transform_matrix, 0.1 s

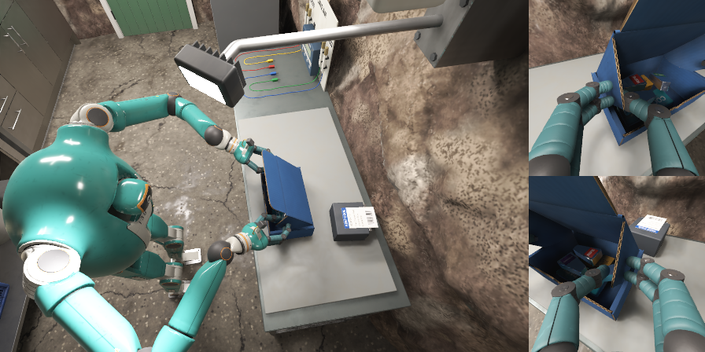R 596 -117 146, 78 45 -43, 50 -87 1, 20, tips 0 -19 145, 12 21 147, -12 17 147. L 593 109 139, 82 -41 -41, -45 -89 -1, 2, tips 0 7 146, 12 -13 147, -12 -11 144. Base. Camera 532 -441 1005, 3 51 -86, 99 -11 -3
right matrix: 0.372 0.496 0.785 0.596 0.218 -0.869 0.445 -0.117 0.902 0.006 -0.431 0.146; gripper: 0.020; thumb: 0.000 -0.019 0.145; index: 0.012 0.021 0.147; middle: -0.012 0.017 0.147
left matrix: 0.364 -0.451 0.815 0.593 -0.189 -0.893 -0.409 0.109 0.912 -0.005 -0.410 0.139; gripper: 0.002; thumb: 0.000 0.007 0.146; index: 0.012 -0.013 0.147; middle: -0.012 -0.011 0.144
base: 0.000 0.000 0.000

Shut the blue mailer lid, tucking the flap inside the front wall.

right matrix: 0.373 0.495 0.785 0.594 0.218 -0.869 0.444 -0.117 0.902 0.005 -0.432 0.146; index: 0.012 0.018 0.147; middle: -0.012 0.018 0.147
left matrix: 0.370 -0.463 0.806 0.593 -0.198 -0.886 -0.419 0.107 0.908 -0.004 -0.419 0.137; gripper: 0.000; thumb: 0.000 -0.001 0.142; index: 0.012 0.000 0.143; middle: -0.012 -0.011 0.145
